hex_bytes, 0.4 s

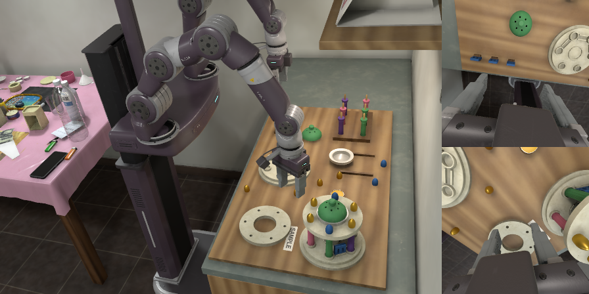R 81 824 912, -2 100 0, 64 1 -77, 54. L 99 722 1323, 0 100 0, -35 0 -94, 94. Base. Camera 944, -8 58 81, 99 14 0

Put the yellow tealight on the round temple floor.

CA29D697A7F18106AD6CF8047F77FC800800800000800800800
